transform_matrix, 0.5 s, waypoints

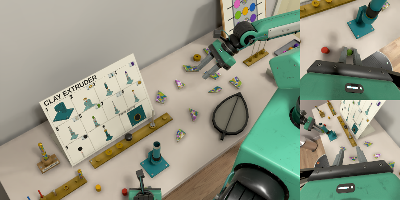R 452 -270 1054, 42 58 -70, 82 -58 1, 41. L 415 160 811, 37 -53 -76, -82 -58 0, 19. Base. Camera 64 618 2044, 37 -51 -78, -81 -58 0
right matrix: 0.401 0.817 0.415 0.452 0.578 -0.577 0.577 -0.270 0.711 0.009 -0.703 1.054; gripper: 0.041
left matrix: 0.439 -0.818 0.372 0.415 -0.623 -0.575 -0.530 0.160 0.647 0.001 -0.762 0.811; gripper: 0.019
base: 0.000 0.000 0.000

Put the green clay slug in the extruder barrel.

right matrix: 0.401 0.817 0.415 0.452 0.578 -0.577 0.577 -0.270 0.711 0.008 -0.703 1.054
left matrix: 0.439 -0.818 0.372 0.435 -0.623 -0.575 -0.530 0.092 0.648 0.001 -0.762 0.987; gripper: 0.017
